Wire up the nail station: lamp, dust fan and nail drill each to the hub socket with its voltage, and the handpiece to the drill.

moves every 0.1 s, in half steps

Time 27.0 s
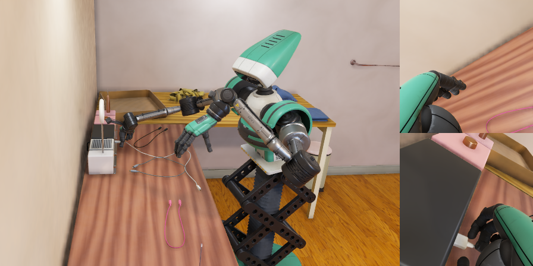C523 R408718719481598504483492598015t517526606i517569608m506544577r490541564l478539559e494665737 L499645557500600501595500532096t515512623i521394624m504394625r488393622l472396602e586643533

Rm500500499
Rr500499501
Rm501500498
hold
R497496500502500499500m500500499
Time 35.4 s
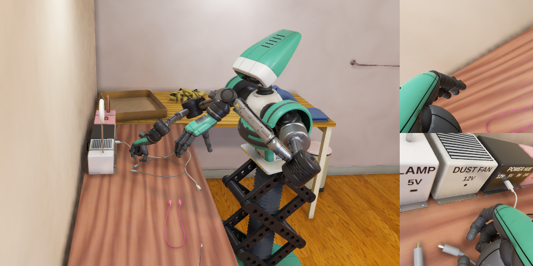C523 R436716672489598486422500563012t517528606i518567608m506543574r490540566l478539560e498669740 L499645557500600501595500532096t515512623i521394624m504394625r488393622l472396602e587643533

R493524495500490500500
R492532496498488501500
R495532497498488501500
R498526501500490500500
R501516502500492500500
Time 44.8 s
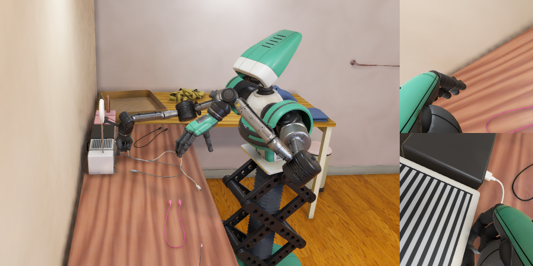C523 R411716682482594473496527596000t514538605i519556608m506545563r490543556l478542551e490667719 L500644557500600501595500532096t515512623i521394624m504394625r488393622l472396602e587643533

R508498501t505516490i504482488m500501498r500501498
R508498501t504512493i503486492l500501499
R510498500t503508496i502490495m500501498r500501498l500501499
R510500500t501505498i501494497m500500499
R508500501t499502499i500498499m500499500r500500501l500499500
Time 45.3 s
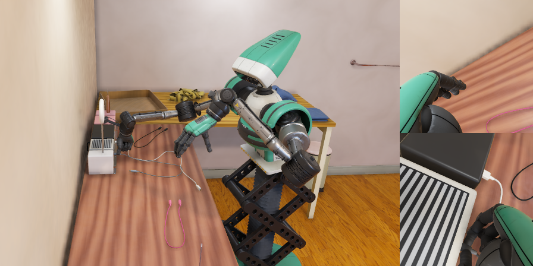C523 R412716682482594472496527596000t517536606i519556608m506546561r490544554l477543549e491668721 L499645557500600501595500532096t515512623i521394624m504394625r488393622l472396602e587643533

Rt499500500i499500500m500500501r500500501l500499501
Rt499500499i500501500m500500501
Rt499499499i500502499
Rt499498499i500502499
Rt499495500i499506499m500499503r500499501l501500501
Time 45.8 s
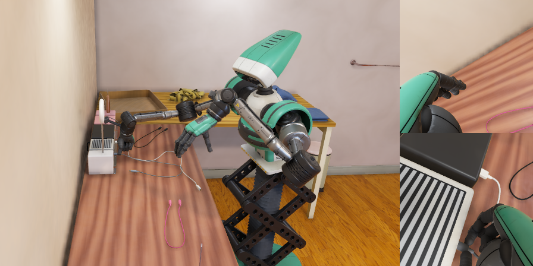C523 R413716682482595472496527596003t516534605i518559608m506546561r490544555l477542550e491668721 L499645557500600501595500532096t515512623i521394624m504394625r488393622l472396602e587643533

Rt500494501i499506500m500499506r500497504l501498504
Rt501497501i499504500r500497507l502497505
Ri500501500m500500506r500499504l501499504
Rt501501500m500500506r500500502l500500502
R503500500r500500502l500500502e499494506
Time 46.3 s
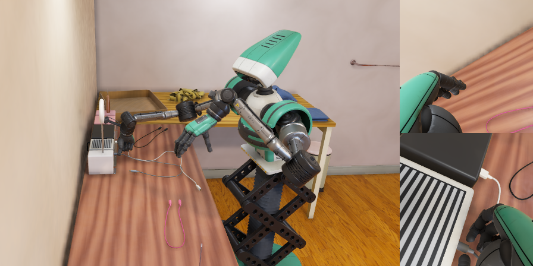C523 R413716682482595473496527596010t517530606i518564608m506545570r490541561l478540555e491668721 L499645557500600501595500532096t515512623i521394624m504394625r488393622l472396602e587643533

R508500501m500499504
R515496503r500500502
R519494505r500500502l500500502
R523480507m500500501r500500502
R529468508t500498500i499502500r500500502
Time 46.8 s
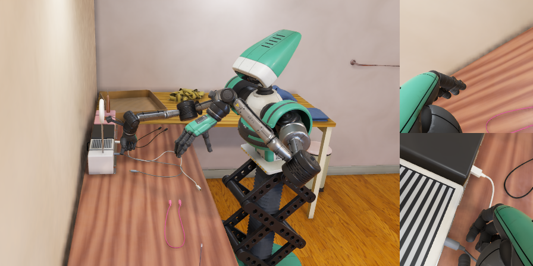C523 R416715683482595473496527596009t517530606i518564608m506543574r490541564l478539558e492668726 L499645557500600501595500532096t515512623i521394624m504394625r488393622l472396602e587643533

R536464510502494499500l501500501
R544464511504486499500i500502500r500499501
R562458515507478499500r500499501l501500501
R582454517510474500500e522488567
R592454519510472500500e521468578
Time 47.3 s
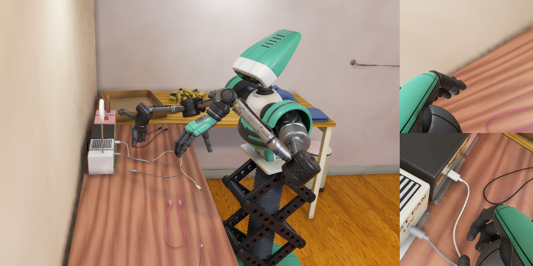C523 R429705686485595474485523596012t517528606i518566608m506544574r490540566l479539559e496667738 L499645557500600501595500532096t515512623i521394624m504394625r488393622l472396602e587643533

R596458521510470500500e520448581
R597460523510470500500e523438578
R597458523508470501500e529446569
R595456524508470501500e534458560
R580454524508470501500e533464548
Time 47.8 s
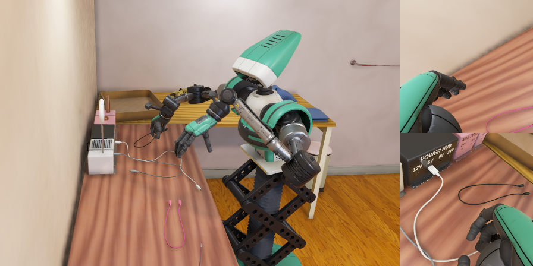C523 R454694692488597479460514590012t517528606i518566608m506544574r490540566l479539559e503654758 L499645557500600501595500532096t515512623i521394624m504394625r488393622l472396602e587643533

R515466516508470501500e517474525
R447484504510470503500e497486502
R411500494508470504500e487498487
R410506489507470505500
R426510490508472507500
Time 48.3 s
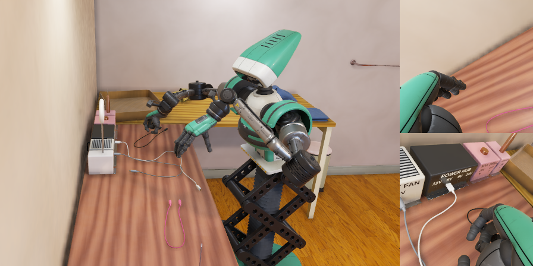C523 R449689694491598484436506577012t517528606i518566608m506544574r490540566l479539559e504651759 L499645557500600501595500532096t515512623i521394624m504394625r488393622l472396602e587643533

R444508493506476508500
R462504494503482508500
R476502496501490504500
hold
R497500500500498500500
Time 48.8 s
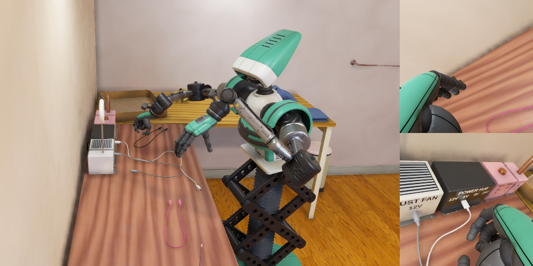C523 R438691692489599487425501566012t517528606i518566608m506544574r490540566l479539559e503652757 L499645557500600501595500532096t515512623i521394624m504394625r488393622l472396602e587643533

hold
hold
hold
B500494498
B501484494
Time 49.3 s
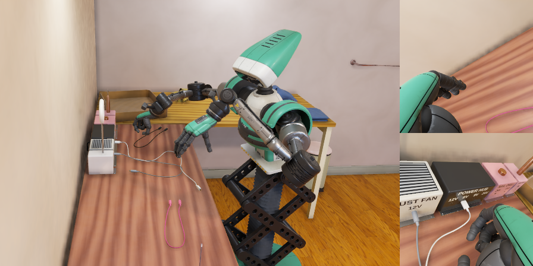C523 R437690693489599487425500566012t517528606i518566608m506544574r490540566l479539559e503652758 L499645558500600501595500532096t515512623i521394624m504394625r488393622l472396602e586643533

B502471490
R495504509 B504460487
B504451484
B504444481
B504440479
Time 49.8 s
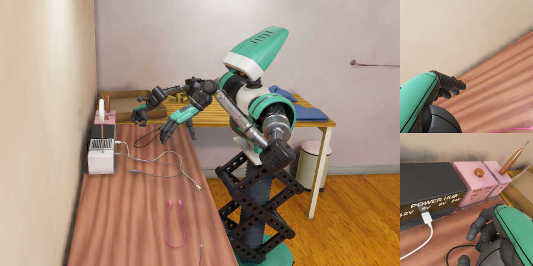C523 R430691725489599488428500570012t517528606i518566608m506544574r490540566l479539559e499652782 L483645586500600501596500527096t515512623i521394624m504394625r488393622l472396602e571643553

B505437478
B505437478
B504439479
B504444481
B504451483
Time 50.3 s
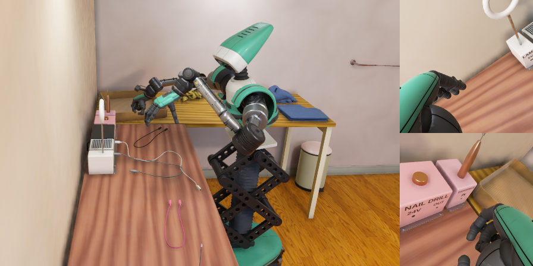C523 R423691766488598488434501575012t517528606i518566608m506544574r490540566l479539559e497652818 L466644624500600501598500519096t515512623i521394624m504394625r488393622l472396602e551643585

B503460486
R502498496501500502500 B502471490
R503496495 B502482494
hold
hold
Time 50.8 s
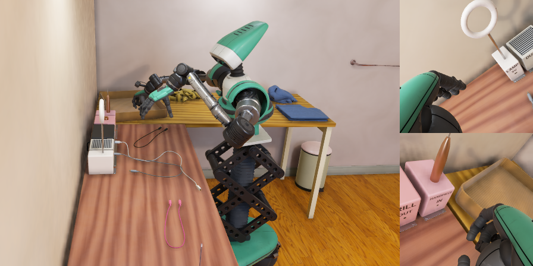C523 R421691781487598488436500577012t517528606i518566608m506544574r490540566l479539559e496652834 L460644637500600501599500517096t515512623i521394624m504394625r488393622l472396602e543643599

R501498494
hold
hold
hold
hold
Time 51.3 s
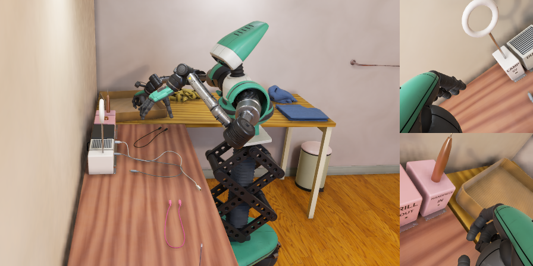C523 R421691780487598489436500577012t517528606i518566608m506544574r490540566l479539559e496652834 L461645637500600501599500517096t515512623i521394624m504394625r488393622l472396602e543643598

hold
hold
Lm500503500
Li498500500m500520498r500513502l500503502
Li496500500m500547483r500540494l502524507
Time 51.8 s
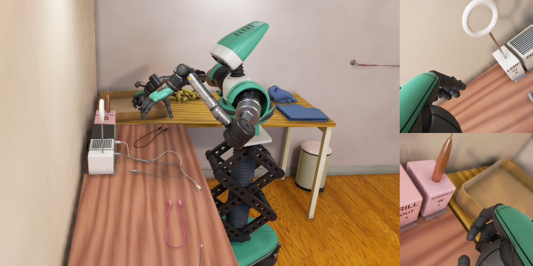C523 R421691780487598489436500577012t517528606i518566608m506544574r490540566l479539559e496652834 L461645637500600501599500517096t515512623i520394624m504407624r488401623l472398603e543643598

Li495500500m502556459r502561468l506556494
Lm502540454r503552450l507561465
Li498500500m502516467r502525452l504539454
Lr501505473l502510464
Lm500500496l500500488
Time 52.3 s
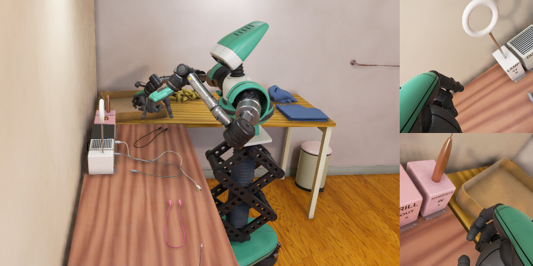C523 R421691780487598489436500577012t517528606i518566608m506544574r490540566l479539559e496652834 L461645636500600501599500517072t515512623i516395624m506456575r490460567l478462563e543643598

Lt500499500i500501500l501499495
L497508502500494500500t500494501i500507501m500500499
L492520506503486500500t500488501i500511501
L486542514504474502500t500486501i499514498
L478560520504466502500t500487496i500514492l500500499
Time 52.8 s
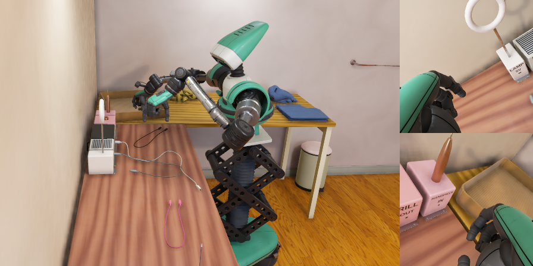C523 R421691780487598489436500577012t517528606i518566608m506544574r490540566l479539559e496652834 L459649638499600503596500526055t515501624i515407625m506456574r490460566l479461560e542644599

L471576525504462502500t500488489i500514484
L468584528504460502500t500488483i501511485
L468586528505460503500t500491486i501510491
L469586529504460505500t501489492i502510497
L471586528504460505500t501489497i501508500
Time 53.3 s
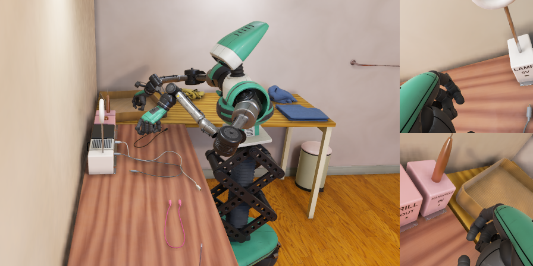C523 R421691780487598489436500577012t517528606i518566608m506544574r490540566l479539559e496652834 L451671645496600506581500558026t516483607i517427608m506456574r490460566l479461560e533654603

L471588528504460505500t501490499
L470588526504460505500t501496500i500501500e462542535
L470588526504460505500t500495498i501509496m500500498r500500498l500500499e461540538
L471588525504460505500t500504500i500503500m500501500r500499500l501500500
L473590527504460505500t500499500m500500501r500500501
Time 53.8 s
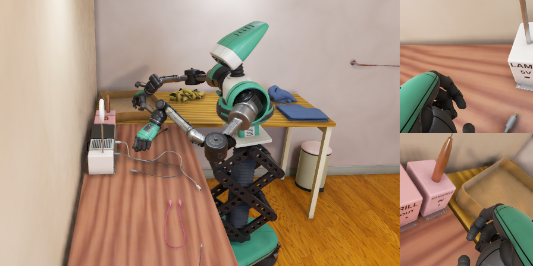C523 R421691780487598489436500577012t517528606i518566608m506544574r490540566l479539559e496652834 L443697653490599507552499585013t517475606i518436607m506457573r490460565l479461559e523665613

L476584524502460506500t501495499i501505499m500500501r500499500l501500500
L480578520501460504500t500501500i500499500r500501500
L484566515501462504500t500499500r500501500
L491554512501466504500r500500501
L495536507501474504500e489514524
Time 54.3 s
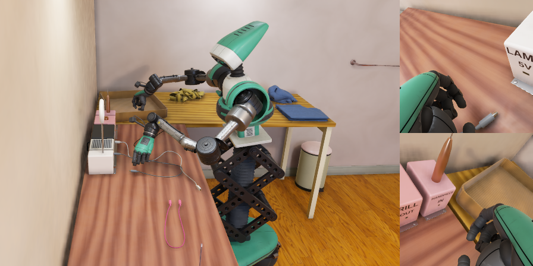C523 R421691780487598489436500577012t517528606i518566608m506544574r490540566l479539559e496652834 L438714657485599504523500597012t517472606i518434607m506457574r490460566l479461559e517676625

L500524503500484503500
L500510500500492503500
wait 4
L500498500
hold
L500498500
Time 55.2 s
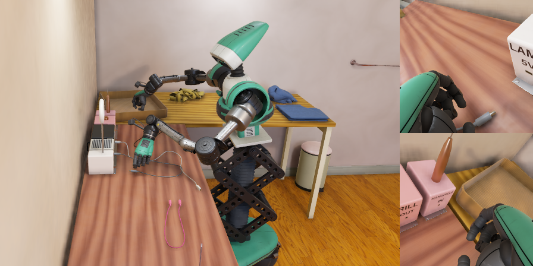C523 R421691780487598489436500577012t517528606i518566608m506544574r490540566l479539559e496652834 L438717657483598503516500599011t517472606i518434607m506457574r490460567l479461559e516677627

hold
hold
L497504502500498500500
L494510502502496499500
L492518503502496499500
L492524503500494500500
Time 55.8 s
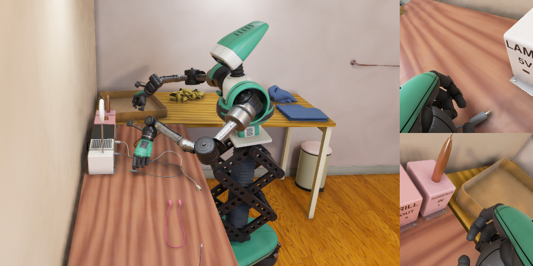C523 R421691780487598489436500577012t517528606i518566608m506544574r490540566l479539559e496652834 L437719658483599503513499599011t517472606i518434607m506457574r490460567l479461559e515677629

L495528504500492500500
L497528502500492500500
L499526498500494500500
L500520500500494500500
L501514502
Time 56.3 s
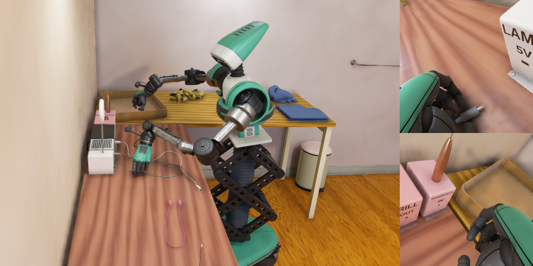C523 R421691780487598489436500577012t517528606i518566608m506544574r490540566l479539559e496652834 L436726658483599502507499600011t517472606i518434607m506457574r490460567l479461559e515680632

L501508502500498500500
hold
hold
Lt500496501i500504501
hold
Li500505500
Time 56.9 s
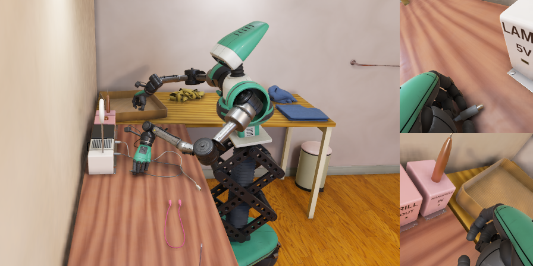C523 R421691780487598489436500577012t517528606i518566608m506544574r490540566l479539559e496652834 L436726658483598502506499600007t517469606i518437608m506457574r490460567l479461559e515680632

Lt500497500i500505500
Li501505500
Li501505500
Lt500498500i501505500
Lt500497500i499500500
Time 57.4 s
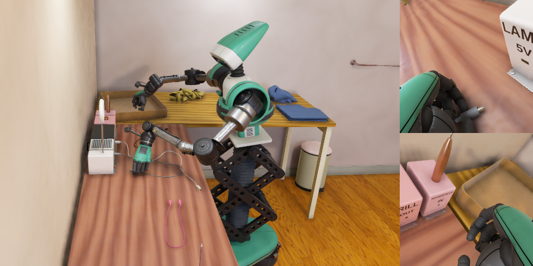C523 R421691780487598489436500577012t517528606i518566608m506544574r490540566l479539559e496652834 L436726658483599502506499600002t517467606i519443608m506457574r490460567l479461559e515680632

Lt500500499i500501499r500500499
Lt500498498i500503498m500500498r500500497l500499499
Lt501496498i501506497m500500497l500500497
Lm500500497r500500497
Lt501495498i501506498m500500497r500500497l501500497
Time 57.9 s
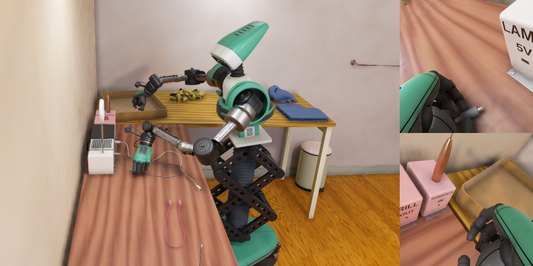C523 R421691780487598489436500577012t517528606i518566608m506544574r490540566l479539559e496652834 L436726658483599502506499600000t518465605i519444607m506457571r490460563l479461557e515680632

Lm500500497r500500497
Lm500500497r500500497l501499498
Lm500500497r500500497l500500498
hold
Lt500495498m500500497r500499497l500500498
hold
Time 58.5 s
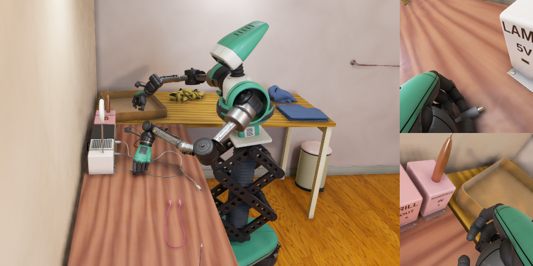C523 R421691780487598489436500577012t517528606i518566608m506544574r490540566l479539559e496652834 L436726658483599502506499600000t518465605i519444607m506456566r491460559l479460553e515680632

Lm500500497
Lm500499498r499499499l500499499
L500496500t501493497i502507497r499499499
L500486500m500499499
L500470503t501492497i501509496r500499499l500499499
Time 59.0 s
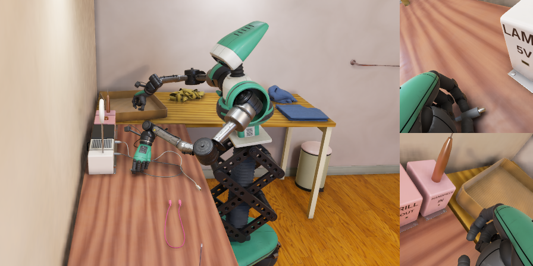C523 R421691780487598489436500577012t517528606i518566608m506544574r490540566l479539559e496652834 L436725658483599502506499600000t518465606i520444608m506455563r490458557l479459552e515680632

L499452508t501494498i500506497
L499440521504498499500t501497499i500504498r500499499e481480502
L498432540512496499500r500499500e463452496
L497438558519494498500m500500501l500500501e456438496
L497456571526492497500t500496498r500500501e462454510
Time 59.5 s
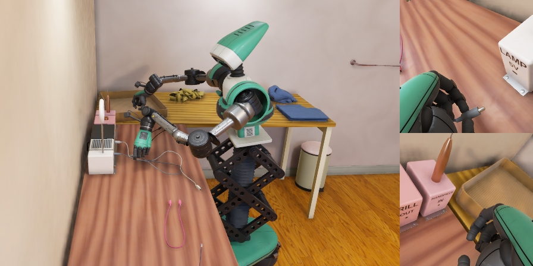C523 R421691780487598489436500577012t517528606i518566608m506544574r490540566l479539559e496652834 L436710668483598511503490599001t518466606i519444608m506455563r490457556l478458551e508671632

L498476581532490495500t500495498i501505497e469472522
L495490588533490497500r500500499e470476524
L494500589533490500500m500500499l500500499e476482524
L492510587533490500500t501494498i501506497e485502530
L491516586534490501500t501493497i501507496
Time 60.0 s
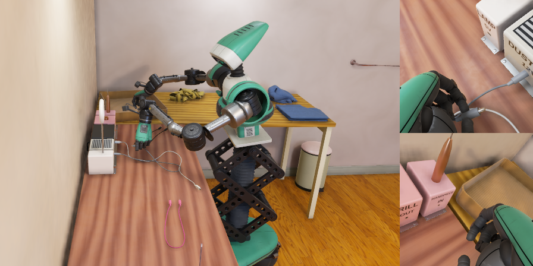C523 R421691780487598489436500577012t517528606i518566608m506544574r490540566l479539559e496652834 L434709692483591537493461592001t517465606i520444608m506455563r490457556l478458551e501667639

L490520584534492501500t501492497i501508496
L486524580534490504500t501491496i501508495
L480526572534490504500
L478526556532490505500
L474522538529492505500
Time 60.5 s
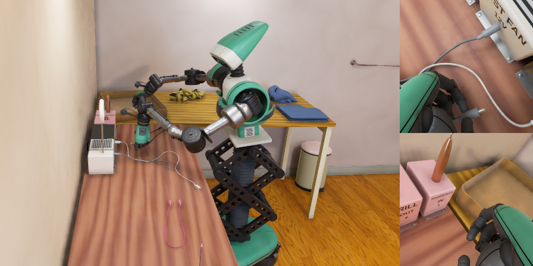C523 R421691780487598489436500577012t517528606i518566608m506544574r490540566l479539559e496652834 L429715711476576560487436576000t517465606i520445608m506455563r490457556l478458551e501674648

L478518520524494504500
L482512506515496503500
L490506500508496504500t502493497i501507496
L494502499504498502500t502496498i500505498
Lt501497498i499504498
